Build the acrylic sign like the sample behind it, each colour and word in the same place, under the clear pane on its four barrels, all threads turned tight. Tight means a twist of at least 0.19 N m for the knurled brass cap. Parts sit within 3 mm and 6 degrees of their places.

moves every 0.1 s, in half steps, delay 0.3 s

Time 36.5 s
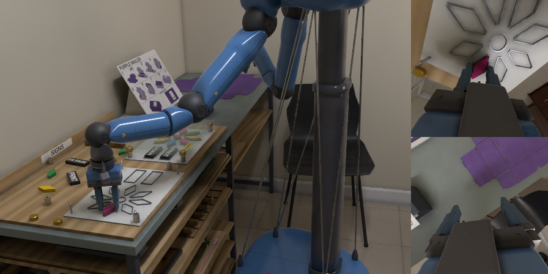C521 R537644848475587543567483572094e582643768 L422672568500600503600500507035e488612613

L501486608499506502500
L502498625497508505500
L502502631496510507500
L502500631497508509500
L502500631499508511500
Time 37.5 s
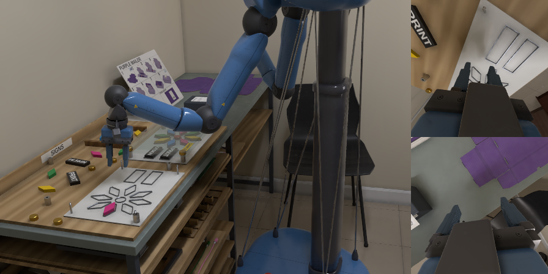C521 R537644848475587543567483572094e582643768 L422659620490599499599510496041e499631640

L501500627502508501500
L501500629504510499500
L501500629503510497500
L499500630503508495500
L499500630502508493500
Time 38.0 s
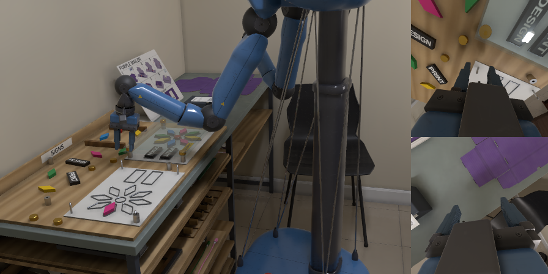C521 R537644848475587543567483572094e582643768 L422659656487599500598513488041e502634654

L501498629502510493500
L501498627500510492500
L501500627497508490500
L501500629497508490500
L502500627498508492500
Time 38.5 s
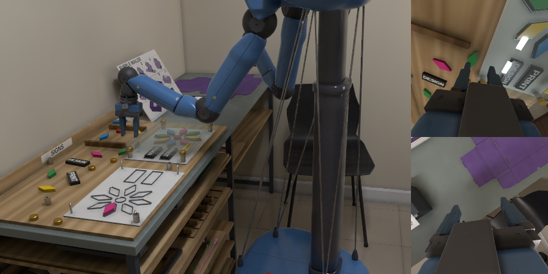C521 R537644848475587543567483572094e582643768 L422660692492600503597508479041e497630668

L501506615499508496500
L500518596499506498500
L500532563500504500500
L500540529
L498532509
